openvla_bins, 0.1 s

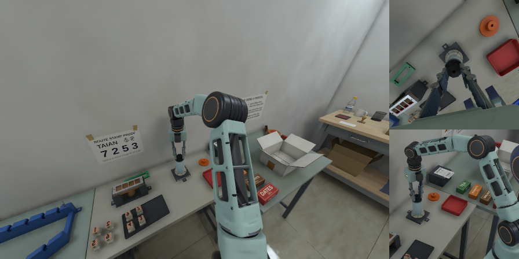R -92 156 784, 0 87 49, 100 -4 8, 32. Base. Camera 1540, 0 -86 -50

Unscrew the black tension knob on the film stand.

127 129 128 128 128 127 1 128 128 128
